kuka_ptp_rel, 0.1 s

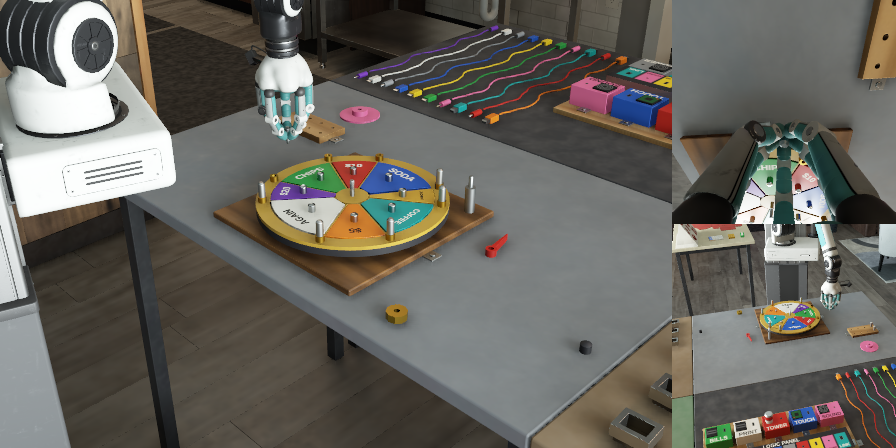R joints -34 37 112 0 31 73, 466 278 86, 1 0 -100, 78 -63 0, 7, tips 0 -10 147, 10 -3 147, 7 9 146, -7 10 146, -11 -3 146. Torso joints 733. Base. Camera -55 -1105 725, 35 79 -50, 91 -42 -2

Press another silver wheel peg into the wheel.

PTP_REL {A1 1.45, A2 -2.29, A3 4.71, A4 -0.02, A5 -2.42, A6 -1.42}
GRIP(0.0)
